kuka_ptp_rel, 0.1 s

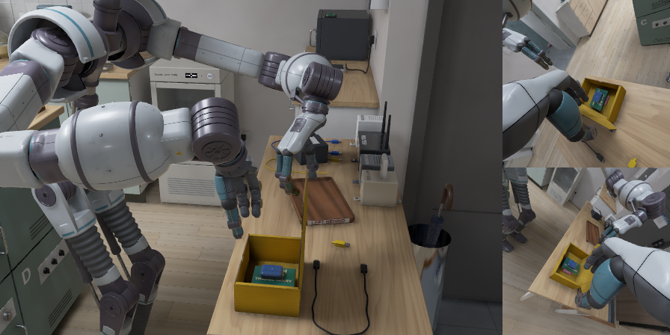R joints 75 73 -50 96 113 -81 -78, 630 -440 292, 17 -2 -99, -7 100 -4, 64, tips 21 15 153, 30 100 155, 6 101 155. L joints 89 18 -70 88 90 -77 -55, 681 -139 243, 21 3 -98, 43 89 12, 64, tips 21 -16 153, 30 -100 155, 6 -100 154. Torso joints 517. Base. Camera 931 -1297 820, -29 86 -42, 95 31 0

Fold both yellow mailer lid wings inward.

R: PTP_REL {A1 1.05, A2 -3.28, A3 -0.44, A4 -2.65, A5 -1.05, A6 -3.55, A7 -4.79}
R: GRIP(64.4)
